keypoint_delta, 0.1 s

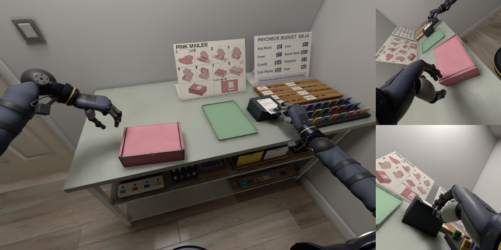R 412 448 545, -21 50 84, -12 -87 48, 1, tips 15 37 125, 24 53 126, 7 53 125, -10 40 66, -21 39 59. L -292 399 408, 7 100 3, -95 7 -31, 31, tips 15 -24 124, 24 -70 125, 6 -70 125, -10 -40 66, -21 -39 59. Base. Head -12 45. Camera 1330, 0 70 71, 100 0 0

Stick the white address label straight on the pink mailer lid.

R500501501499496502501504497t502512495i498496497m499492497r500500498l500500498 L500500500t500500500r500500500l500500500
